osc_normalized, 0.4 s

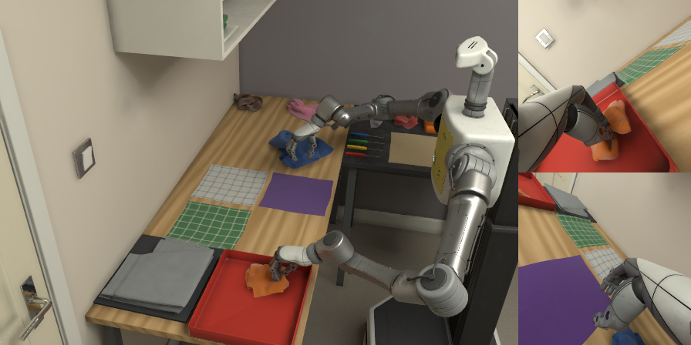R 600 -248 132, 0 0 -100, 94 34 0, 43, tips 14 21 134, 25 80 135, 6 80 135, -12 81 132. L 619 346 42, 34 -3 -94, -94 8 -34, 0, tips 17 -39 136, 18 -54 135, 7 -52 134, -11 -51 131. Base. Camera 493 1594 1195, 13 -84 -53, -99 -15 0

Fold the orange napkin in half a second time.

[0.000, 0.000, 0.000, 0.000, 0.000, 0.000, 0.18, 0.000, 0.000, 0.000, 0.000, 0.000, 0.000, 0.000, 0.000, 0.000, 0.000, 0.000, 0.000, -0.055, 0.005, -0.055, 0.012, 0.043, -0.001, 1.00, 0.000, 0.000, 0.000, 0.000, 0.000, 0.000, 0.000, 0.000, 0.000, 0.000, 0.000, 0.000, 0.000, 0.000, 0.000]
